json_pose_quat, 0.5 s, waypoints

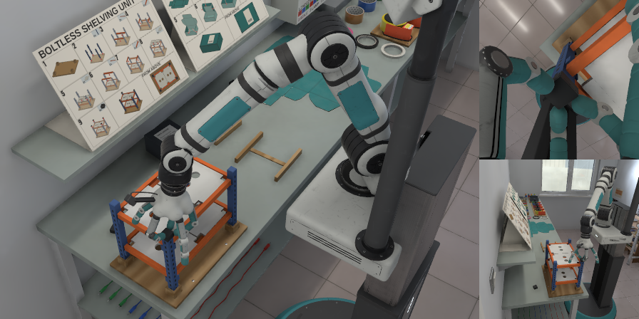R 386 403 269, 4 19 -98, -13 -97 -19, 25, tips 0 -22 131, 90 -29 145, 13 16 132, -12 16 132, -89 -29 145. Base. Camera -273 1051 1417, 41 -59 -70, -82 -57 1
{"arm": {"position": [0.386, 0.403, 0.269], "rotation": [0.096, -0.993, 0.065, -0.012], "gripper": 0.025, "thumb": [0.000, -0.022, 0.131], "index": [0.090, -0.029, 0.145], "middle": [0.013, 0.016, 0.132], "ring": [-0.012, 0.016, 0.132], "little": [-0.089, -0.029, 0.145]}, "base": [0.000, 0.000, 0.000]}

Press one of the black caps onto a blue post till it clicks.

{"arm": {"position": [0.386, 0.403, 0.276], "rotation": [0.095, -0.993, 0.064, -0.011], "gripper": 0.030, "thumb": [0.000, -0.025, 0.132], "middle": [0.015, 0.019, 0.132], "ring": [-0.013, 0.018, 0.132], "little": [-0.090, -0.029, 0.145]}}
